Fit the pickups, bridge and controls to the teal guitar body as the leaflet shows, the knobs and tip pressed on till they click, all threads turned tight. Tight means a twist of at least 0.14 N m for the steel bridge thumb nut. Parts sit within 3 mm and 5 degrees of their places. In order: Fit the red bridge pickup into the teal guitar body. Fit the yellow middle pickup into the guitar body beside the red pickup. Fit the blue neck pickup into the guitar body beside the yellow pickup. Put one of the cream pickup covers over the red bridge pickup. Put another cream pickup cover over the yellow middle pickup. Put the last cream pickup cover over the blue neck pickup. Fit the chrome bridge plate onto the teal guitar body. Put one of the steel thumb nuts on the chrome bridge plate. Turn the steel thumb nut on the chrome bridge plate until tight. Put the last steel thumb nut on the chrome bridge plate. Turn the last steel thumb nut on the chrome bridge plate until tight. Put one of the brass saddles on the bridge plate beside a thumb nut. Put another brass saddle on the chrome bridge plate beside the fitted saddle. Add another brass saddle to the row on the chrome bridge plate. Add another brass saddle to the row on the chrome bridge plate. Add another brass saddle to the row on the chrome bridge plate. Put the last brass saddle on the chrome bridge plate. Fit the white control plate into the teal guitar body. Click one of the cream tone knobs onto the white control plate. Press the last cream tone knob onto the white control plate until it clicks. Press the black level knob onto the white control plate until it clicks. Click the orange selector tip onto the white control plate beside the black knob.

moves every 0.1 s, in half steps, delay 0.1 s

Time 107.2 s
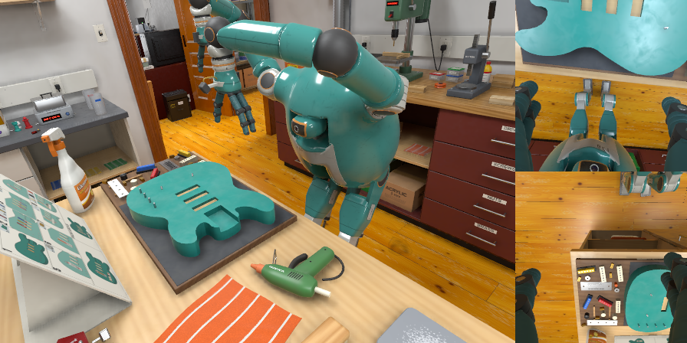C528 R454551548499600500566501425126t500425646i512574647m488574647e480517614 L475572464500600500435500576126t500575645i512426647m488426647e537527424

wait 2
L503498494502500500500
L508498487504498501500
L514496478508498499500
L520494469510496500500e524520466
L523494459512496500500e534526457
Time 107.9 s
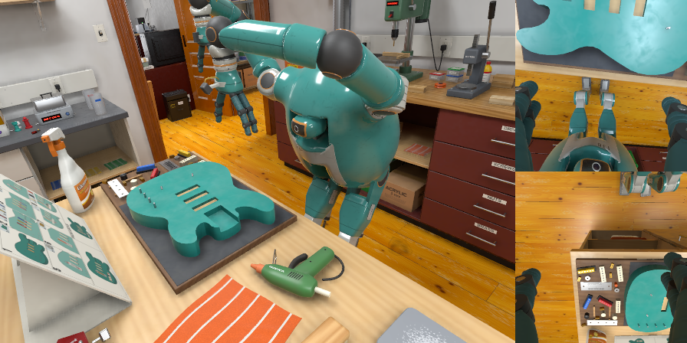C528 R454551549499600500566501425126t500425646i512574647m488574647e480517614 L477571462500600503434498575126t500575645i512426647m488426647e540528421

L531494451516494503500e543526453
L538492444516494503500e554530448
L545494437516492503500e562534448
L554494432516490503500e572534449
L564496426516490503500e581538451
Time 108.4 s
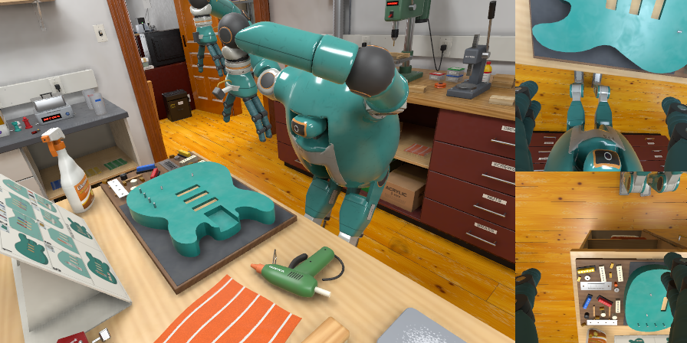C528 R454551548499600500566501425126t500425646i512574647m488574647e480517614 L486569448497599517430486570126t500575645i512426647m488426647e553536408

L570496423513488504500e591536457
L580498423511486504500e599534464
L588498426509486506500e606530474
L593500431506484503500e611530483
L598498438502484502500e612520495
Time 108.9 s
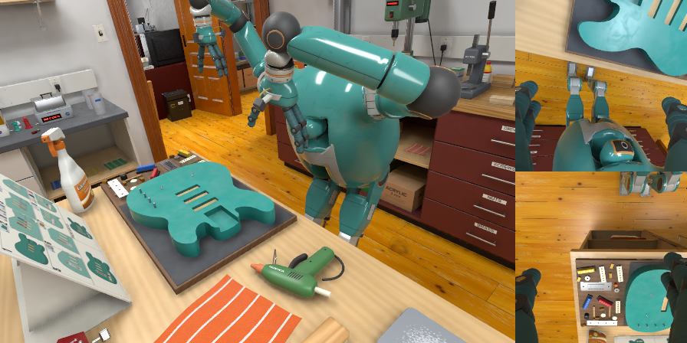C528 R454551548499600500566500425126t500425646i512574647m488574647e479517614 L507569427489595528423474559126t500575645i512426647m488426647e580546397

L603502445498484500500e612510507
L605498453494484499500e609506517
L604496463492484497500e599500525
L600494473489484494500e592490534
L592494483487486492500
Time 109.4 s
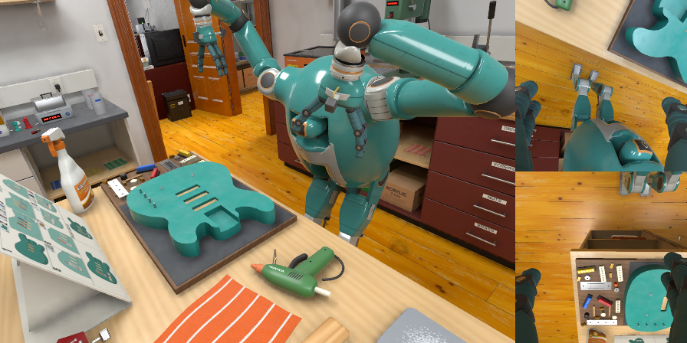C528 R455550548499600500566500425126t500425646i512574647m488574647e480517614 L535568413483596523415474546126t500575645i512426647m488426647e611548400

L587492491488488490500
L580490497488488490500
L571490502486490487500
L560490506488492488500e541474544
L549490508490492488500e535470545
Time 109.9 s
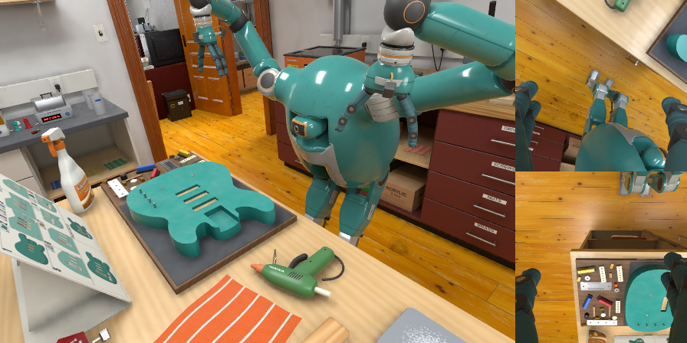C528 R455551549499600500566501425126t500425646i512574647m488574647e480517614 L559566410490599509408487538126t500575645i512426647m488426647e631542413

L541492509490494488500e526474537
L531492507492496490500e519480530
L523494506493496493500e512484522
L515496505497498495500e507490515
L508496501498500498500
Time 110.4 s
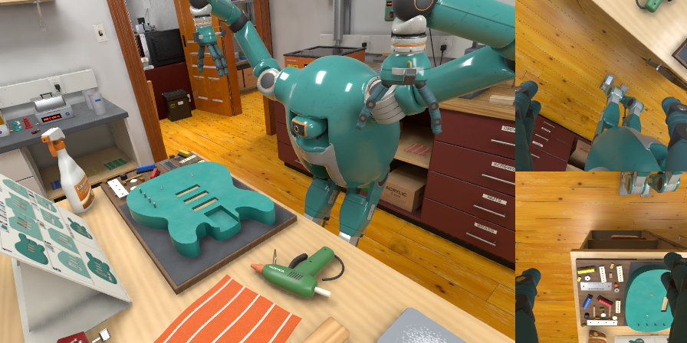C528 R455551549499600500566501425126t500425646i512574647m488574647e480517614 L569564412499600500406499533126t500575645i512426647m488426647e638536423

L502500500
hold
hold
hold
B502501503
B511504516
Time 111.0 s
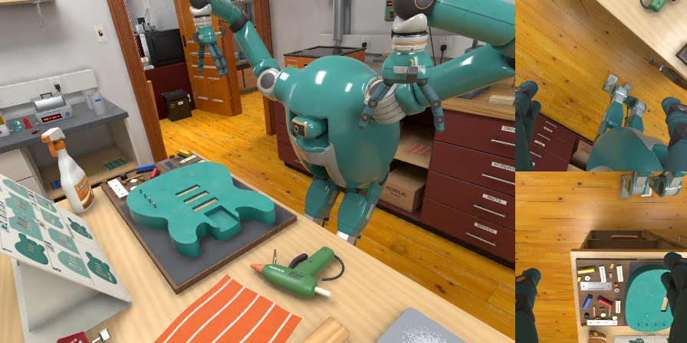C528 R454551548499600500566501425126t500425646i512574647m488574647e480517614 L570564413500600500406500533126t500575645i512426647m488426647e638535423

B524510534
B533514547
B535515549
B530513542
B518508526
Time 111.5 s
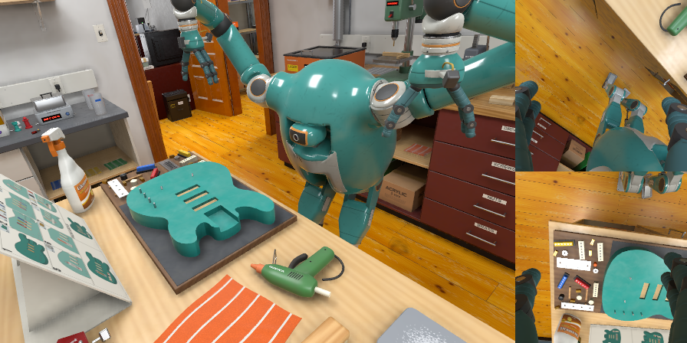C528 R446551517499600500576501435126t500425646i512574647m488574647e464517590 L580564400500600500402500519126t500575645i512426647m488426647e645535421

hold
hold
hold
hold
hold
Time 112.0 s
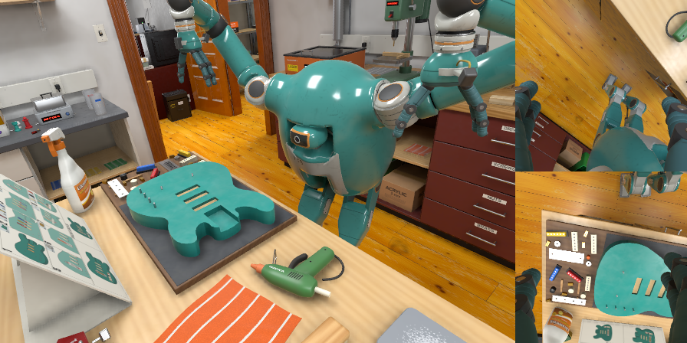C528 R446550513499600500578501437126t500425646i512574647m488574647e459517582 L583564399500600499401500517126t500575645i512426647m488426647e648535421

hold
hold
R490508498t500503500i500497500m500497500e482510497
R481518493t500512500i500489500m500489500e472516495
R471526489500496500500i500488500m500488500
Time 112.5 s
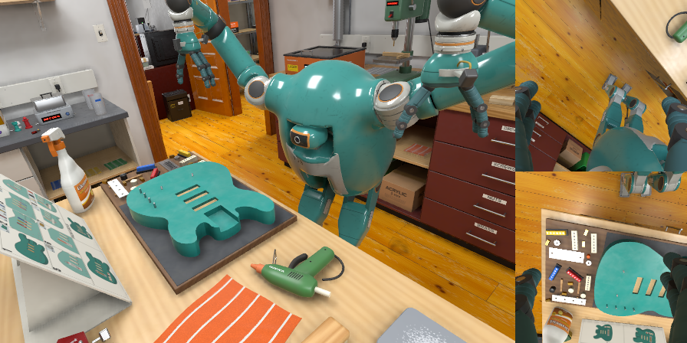C528 R445552512499600500578501437126t500427646i512572647m488572647e458518581 L583564399500600500401500517126t500575645i512426647m488426647e648535421

R468530488500492500500t500510499i500489499m500489499
R466532488500490500500t500507499i500490499m500490499
R466532488500488500500t500506500i500489500m500489500
R466532486500486500500t500506500i500488500m500488500
R466532486500484500500t500506500i500487500m500487500
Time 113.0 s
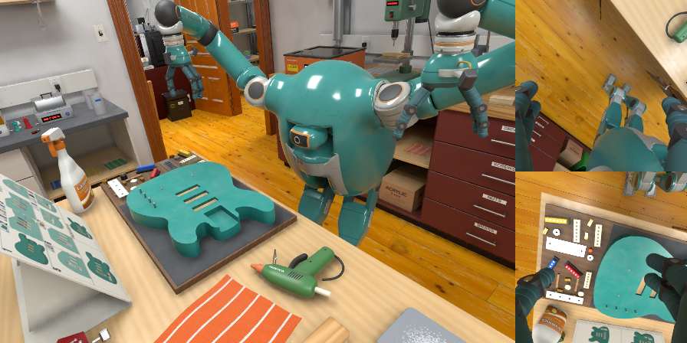C528 R436560509500600500583500445095t500442646i512553647m488553647e450522579 L583564399500600500401500517126t500575645i512426647m488426647e648535421

R466532488500484500500t500507500i500488500m500488500
R466530488498484500500t500508500i500488500m500488500
R466530488498484500500t500509500i500488500m500488500
R466532488500484500500t500509500i500488500m500488500
R466532488500484500500t500509500i500488500m500488500
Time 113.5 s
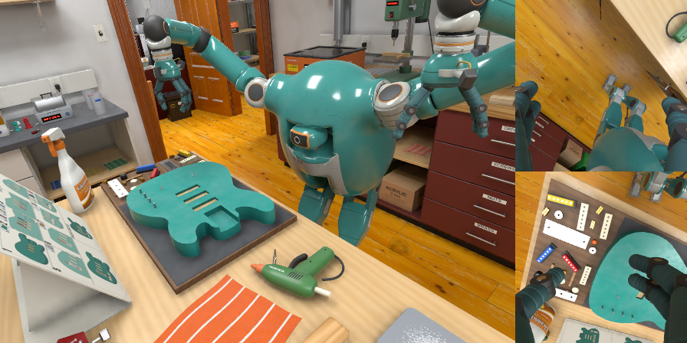C528 R426569505500600499591499458066t500453646i512535647m488535647e443527576 L583564399500600500401500517126t500575645i512426647m488426647e648535421

R468532488500484502500t500509500i500488500m500488500
R468530488500484502500t500512500i500490500m500490500
R466530488500484500500t500512500i500495500m500495500
R466532488500486500500t500512500i500496500m500496500
R466534488500486500500t500512500i500498500m500498500
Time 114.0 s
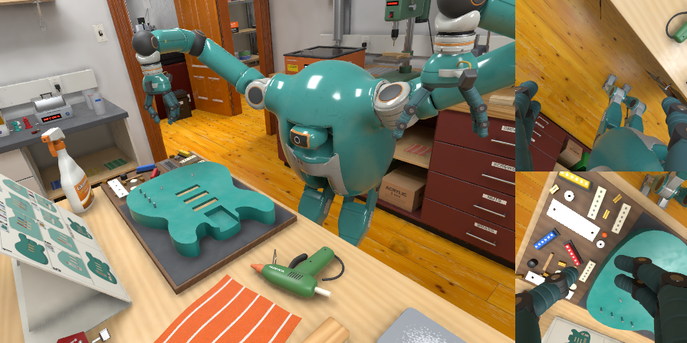C528 R417577501501600500596499473036t500469646i512522647m488522647e439529572 L583564399500600499401500517126t500575645i512426647m488426647e648535421

R468534488498484500500t500506498i500493498m500493498
R469534489498484500500t500503500i500499500m500499500
R469534491500484500500t500505499i500496499m500496499e487508483
R469534491500484502500t500513497i500492498m500492498
R471538491500484502500t500501500i500501500m500501500
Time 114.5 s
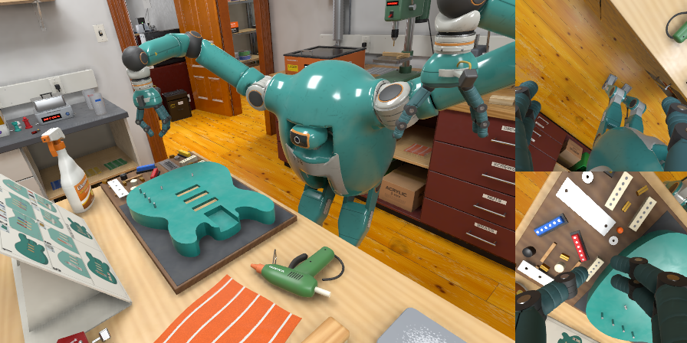C528 R408587498501600500599499488021t500479645i512517646m488517646e437529567 L583564399500600500401500517126t500575645i512426647m488426647e648535421

R473538489500484500500i500504501m500504501
R475538492500484500500t500494502
R477540492500486500500i500504501m500504501
R479542492498486500500
R481544495498488500500
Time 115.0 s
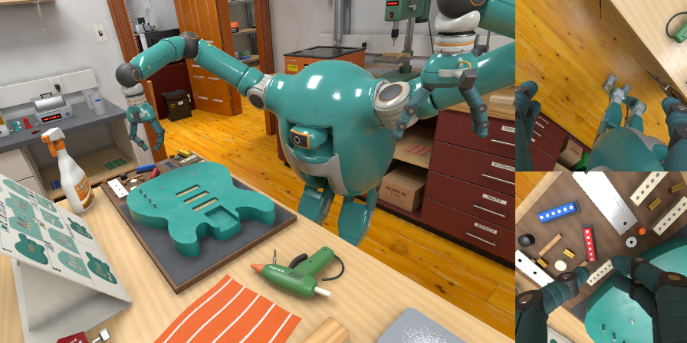C528 R401598495502600501600498503024t500479645i512519646m488519646e435529561 L583564399500600500401500517126t500575645i512426647m488426647e648535421

R487544496500492502500
R490542496500494502500
R494534499
R498524500
R500512500500500500500
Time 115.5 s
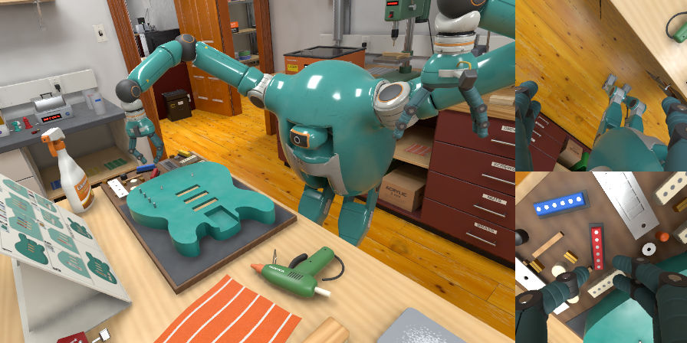C528 R398608494501600500600499509024t500479645i512520646m488520646e433530557 L583564399500600500401500517126t500575645i512426647m488426647e648535421

hold
R500500500
hold
R500502500
R498508500
R498516502
R497528504
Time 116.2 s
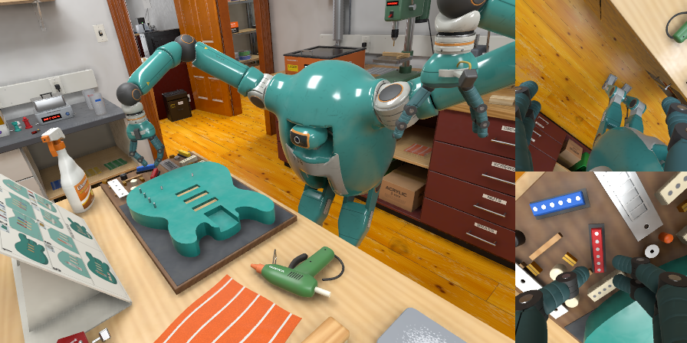C528 R398611494501600500600499509024t500479645i512520646m488520646e433531556 L583564399500600500401500517126t500575645i512426647m488426647e648535421

R497540504
R498542502
R498536502
R500524500
R500514500
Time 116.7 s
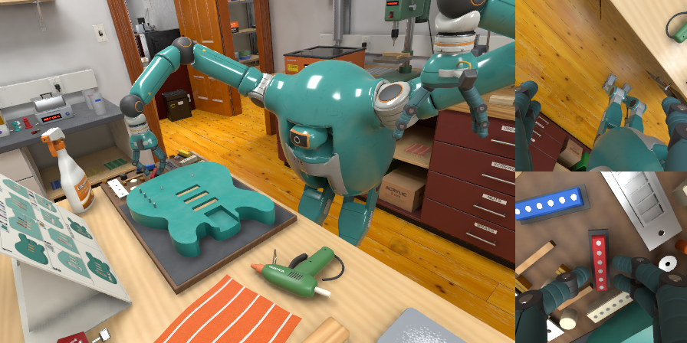C528 R397621495502600500600498509024t500479645i512520646m488520646e431532554 L583564399500600500401500517126t500575645i512426647m488426647e648535421

R500506500
hold
hold
Rt500504500i500496500m500496500
Rt500505500i500495500m500495500
hold
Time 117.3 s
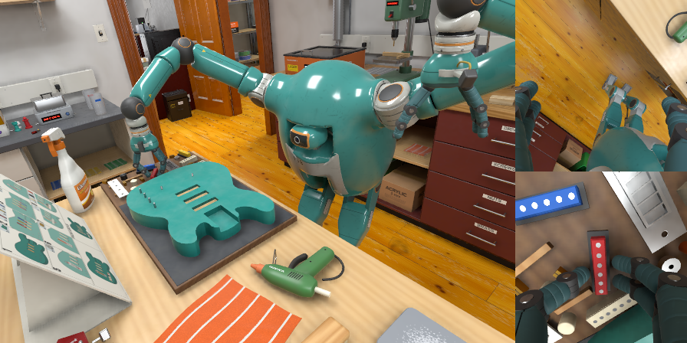C528 R397622495502600500600498509021t500480645i512518646m488518646e431533553 L583564399500600500401500517126t500575645i512426647m488426647e648535421

Rt500505500i500495500m500495500
Rt500505500i500495500m500495500
Ri500495500m500495500
Rt500501500i500499500m500499500
Rt500505498i500497498m500497498
Rt500509496i500494497m500494497
Rt500511495i500492497m500492497
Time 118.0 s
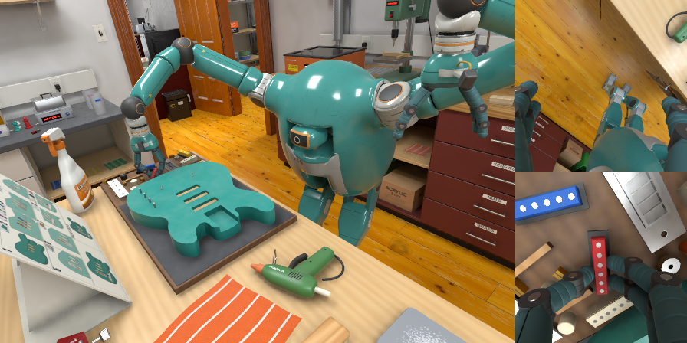C528 R397622495502600500600498509011t500485646i512513647m488513647e431533553 L583564399500600500401500517126t500575645i512426647m488426647e648535421

Rm500492497
R500500500i500492497
hold
hold
R500496500
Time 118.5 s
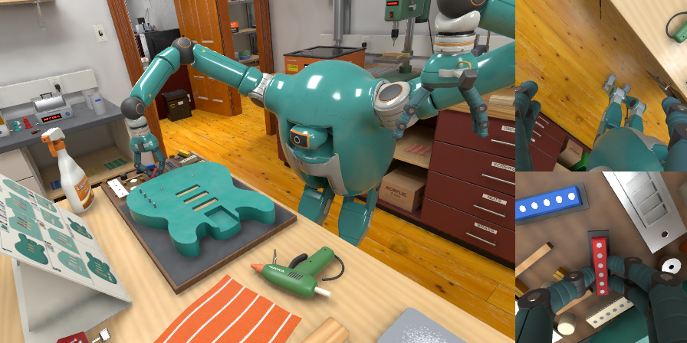C528 R397622495502600500600498509010t500486645i512513646m488513646e431533553 L583564399500600500401500517126t500575645i512426647m488426647e648535421

R500488500
R500474500
R503458496500498500500
R510440488500484500500e506492511
R520428477500466500500e507490505
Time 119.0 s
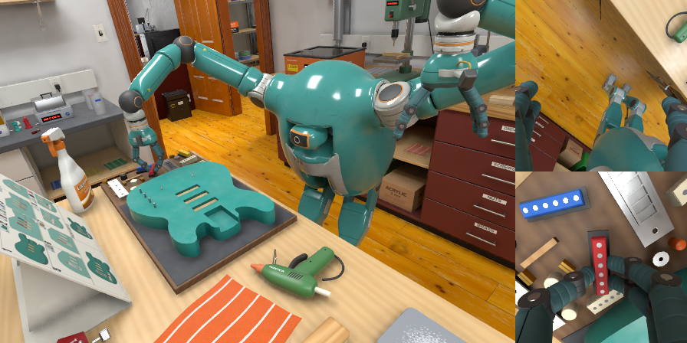C528 R398615494502600500599498511010t500486645i512513646m488513646e432532555 L583564399500600500401500517126t500575645i512426647m488426647e648535421

R530438467500448498500
R537458460500434498500
R542476455500428500500
R545486453500426500500
R545492451500428498500
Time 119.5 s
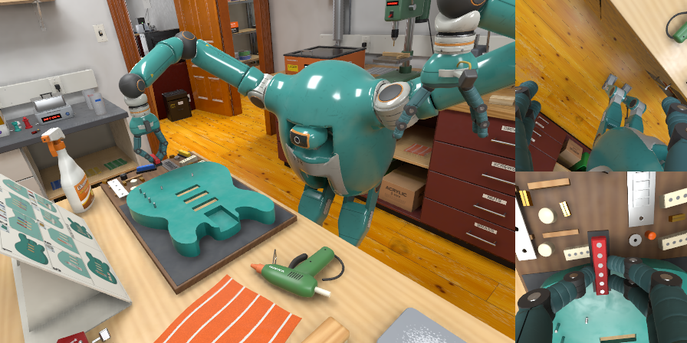C528 R407602484501600501578498563010t500486645i512513646m488513646e434528552 L583564399500600500401500517126t500575645i512426647m488426647e648535421

R545498451500428498500
R545500451500428500500e500496464
R545498451500428500500e494508466
R545498451500428500500e496508467
R545500451500428500500e499506461
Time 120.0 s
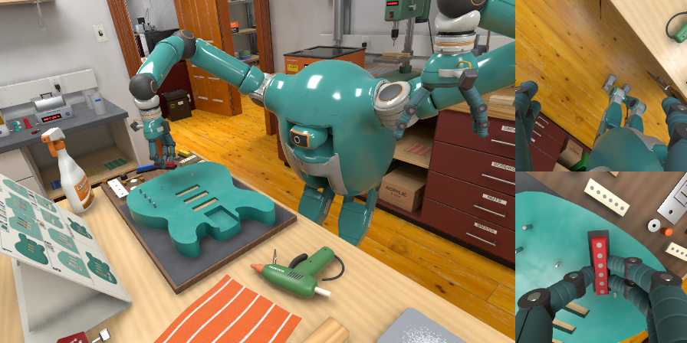C528 R420602471500600503519497598010t500486645i512513646m488513646e434526542 L583564399500600500401500517126t500575645i512426647m488426647e648535421

R545500451500428498500e499508461
R545502453500428498500e505500458
R542504455500434500500e505502460
R537506460500442500500e491522468
R527510470500460500500e479540478
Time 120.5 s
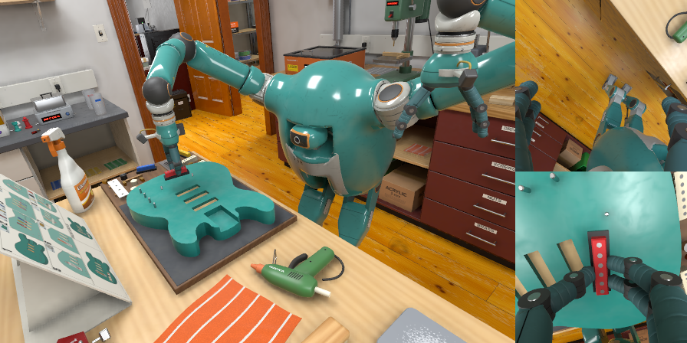C528 R433602458498600504454496589010t500486645i512513646m488513646e435527531 L583564399500600500401500517126t500575645i512426647m488426647e648535421

R520512477500478500500e478544484
R520512481500486500500e476552486
R515514484500490500500e473562489
R508516491498494500500e479552494
R505518497e488532500
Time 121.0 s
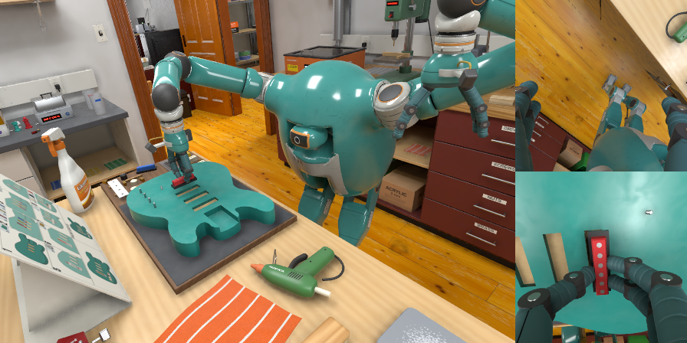C528 R438606452498600503438496578010t500486645i512513646m488513646e429541525 L583564399500600500401500517126t500575645i512426647m488426647e648535421

Re496512501
hold
hold
hold
hold
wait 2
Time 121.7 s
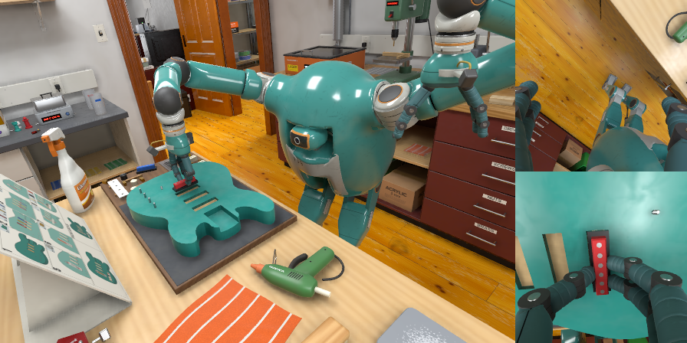C528 R439608452498600502437497578010t500486645i512513646m488513646e427545525 L583564399500600500401500517126t500575645i512426647m488426647e648536421

hold
hold
R500502500
R500504500
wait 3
R502502500
R502504500500500502500
R502508500
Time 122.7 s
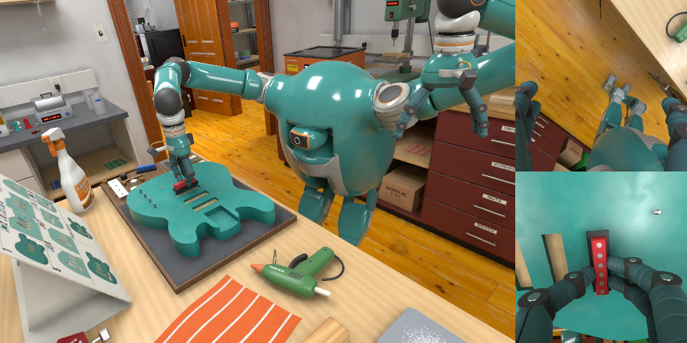C528 R439608452498600502437497578010t500486645i512513646m488513646e427545525 L583564399500600500401500517126t500575645i512426647m488426647e648536421

R502508500
R502508502e494516501
R502508502e487532502
R500506502e489528502
Re498512502
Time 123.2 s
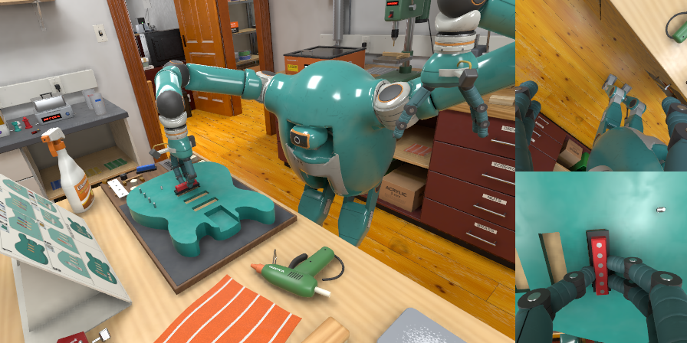C528 R440610452497600502437497578010t500486645i512513646m488513646e426548525 L583564399500600499401500517126t500575645i512426647m488426647e648535421

hold
hold
R500502500
hold
hold
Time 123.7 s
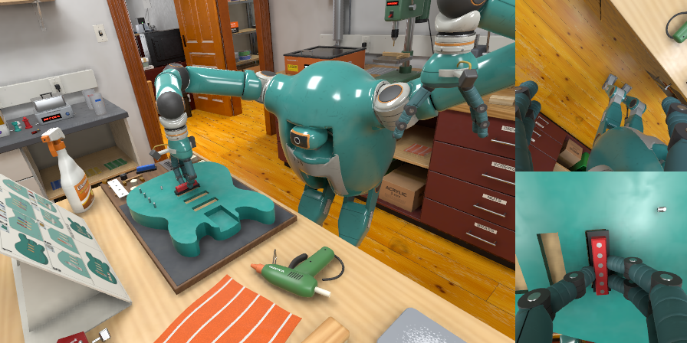C528 R440611452497600502437497578010t500486645i512513646m488513646e426550525 L583564399500600500401500517126t500575645i512426647m488426647e648536421

R500494500
R500488500
R500486500e504488501
R500488500e506482501
hold
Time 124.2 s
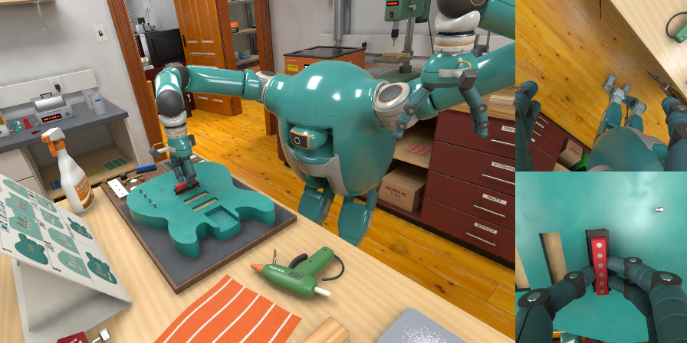C528 R439609452497600502437497578010t500486645i512513646m488513646e426549525 L583564399500600500401500517126t500575645i512426647m488426647e648536421

hold
hold
hold
R500502498
R500506498
R500508498
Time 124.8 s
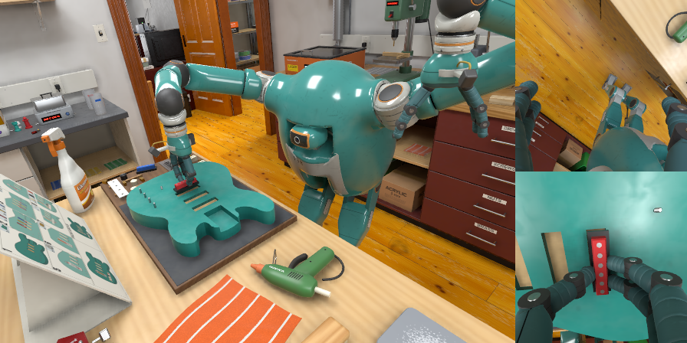C528 R440609452497600502437497578010t500486645i512513646m488513646e427547525 L583564399500600500401500517126t500575645i512426647m488426647e648535421

R500508498
R500506500e504488503
R502506500498498500500e508476503
hold
R500504502500500500500
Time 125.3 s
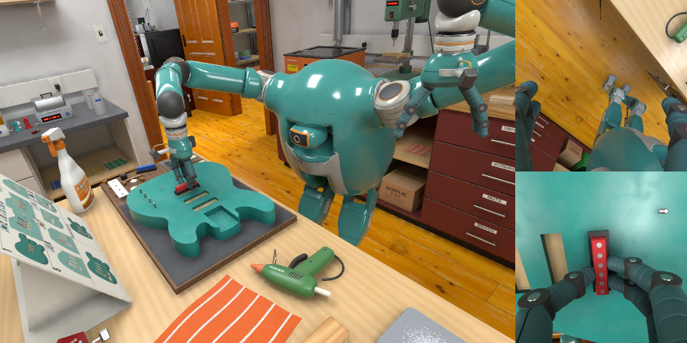C528 R440611452497600502437497577010t500486645i512513646m488513646e427545525 L583564399500600500401500517126t500575645i512426647m488426647e648535421

hold
hold
hold
R500492500
R500486500e506484501
R500486500
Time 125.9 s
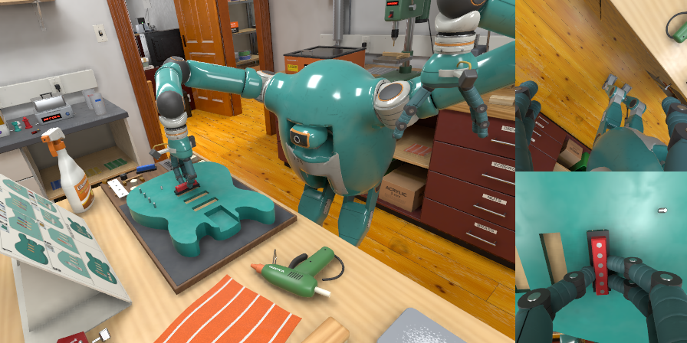C528 R440610452497600501437497578010t500486645i512513646m488513646e427544525 L583564399500600500401500517126t500575645i512426647m488426647e648535421

R502490500
R500492500
hold
hold
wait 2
Re494516499
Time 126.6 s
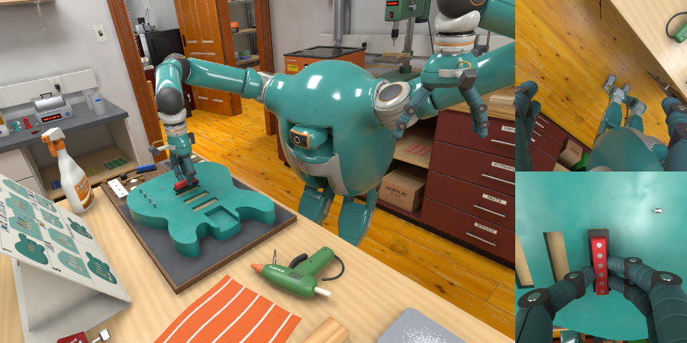C528 R440608452497600501437497578010t500486645i512513646m488513646e428542526 L583564399500600500401500517126t500575645i512426647m488426647e648535421

Re490528498
Re490528498
Re492524499
R500502500
R500508500502500500500
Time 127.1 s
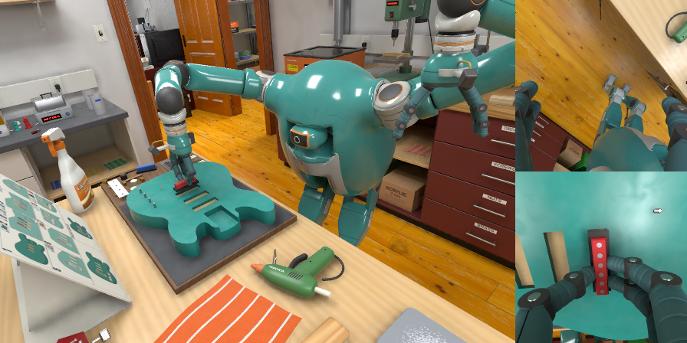C528 R440608452497600501437497578010t500486645i512513646m488513646e426548526 L583564399500600499401500517126t500575645i512426647m488426647e648535421

R500506500e505492497
R502508500e508474499 Le502498502
R502508500
R500508500e494516501
R498508502e487536504
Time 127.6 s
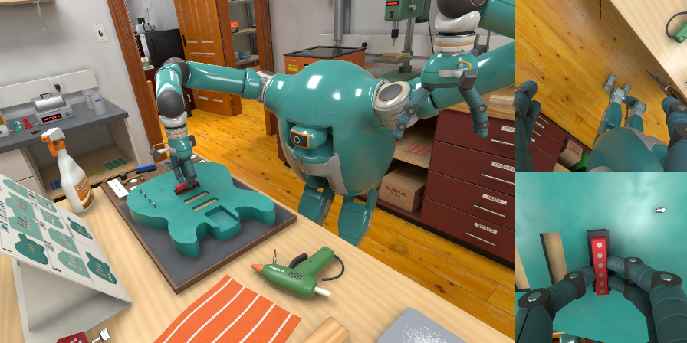C528 R440610452497600502437496578010t500486645i512513646m488513646e427545525 L583564399500600500401500517126t500575645i512426647m488426647e648535421

R498508502e491522503
R500506500
R500500500 L500500500
hold
hold
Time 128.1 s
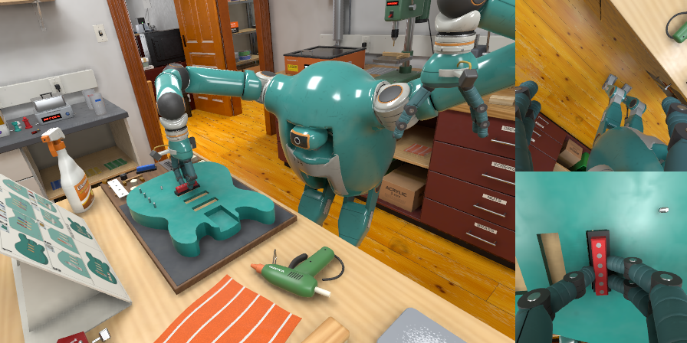C528 R440611452497600502437497577009t500486645i512512646m488513646e426550525 L583564399500600500401500517126t500575645i512426647m488426647e648536421

hold
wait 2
R500494498e507484497 Le500500500
R502486498e508474499
R502484498
R500488500
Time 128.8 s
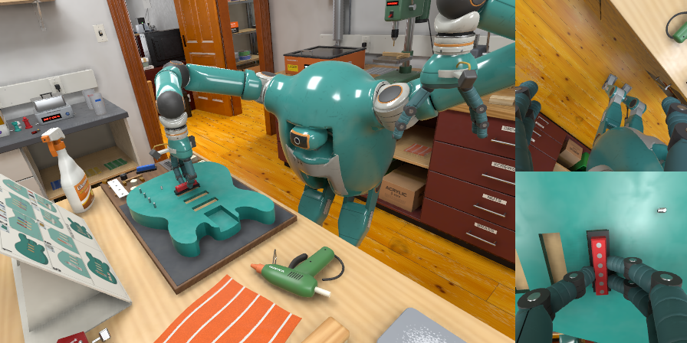C528 R440610452497600502437496578009t500486645i512513646m488513646e427547525 L583564399500600500401500517126t500575645i512426647m488426647e648536421

R500494500
hold
hold
R500498500
R495498507 B500502501
R487500516500502498500 B500506504
